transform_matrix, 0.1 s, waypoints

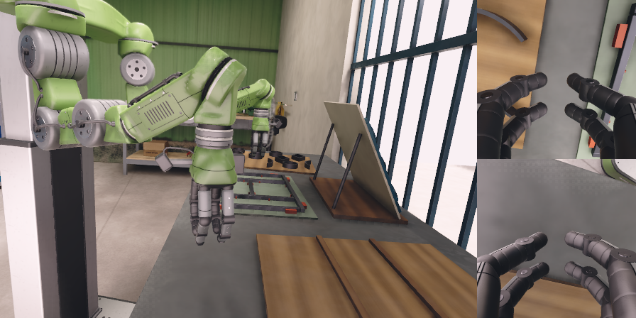R 522 -383 82, 0 0 -100, -47 88 0, 17, tips 18 -16 147, 18 17 147, -18 16 146, -18 -16 146. L 521 381 81, 0 0 -100, 23 -97 0, 20, tips 18 18 147, 18 -18 147, -18 -18 147, -18 18 147. Base. Camera 639 -847 314, -16 97 -21, 98 17 7
right matrix: -0.885 -0.466 -0.004 0.522 -0.467 0.885 0.002 -0.383 0.002 0.004 -1.000 0.082; gripper: 0.017; thumb: 0.018 -0.016 0.147; index: 0.018 0.017 0.147; middle: -0.018 0.016 0.146; ring: -0.018 -0.016 0.146
left matrix: 0.973 0.230 0.002 0.521 0.230 -0.973 0.000 0.381 0.002 0.000 -1.000 0.081; gripper: 0.020; thumb: 0.018 0.018 0.147; index: 0.018 -0.018 0.147; middle: -0.018 -0.018 0.147; ring: -0.018 0.018 0.147
base: 0.000 0.000 0.000

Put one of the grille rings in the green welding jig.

right matrix: -0.879 -0.477 -0.001 0.522 -0.477 0.879 -0.002 -0.383 0.001 -0.001 -1.000 0.093; gripper: 0.016; middle: -0.018 0.016 0.147; ring: -0.018 -0.017 0.147
left matrix: 0.975 0.223 -0.002 0.520 0.223 -0.975 0.001 0.381 -0.002 -0.001 -1.000 0.092; gripper: 0.019
